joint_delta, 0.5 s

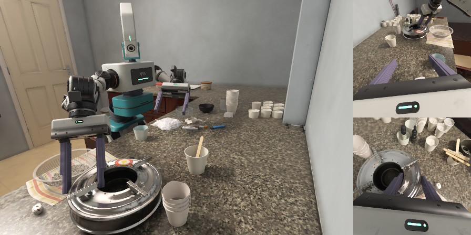R joints 63 58 -25 54 -143 81 26, 572 -720 56, 40 -41 -82, -74 -67 -2, 64. L joints 69 -7 -57 75 -120 55 1, 529 -277 114, 28 -82 -50, -93 -36 6, 112. Torso joints 200. Camera 950 -900 337, -50 80 -32, 86 52 -4

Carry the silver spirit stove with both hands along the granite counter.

R475507499554501523534490 L500501500501500500500500
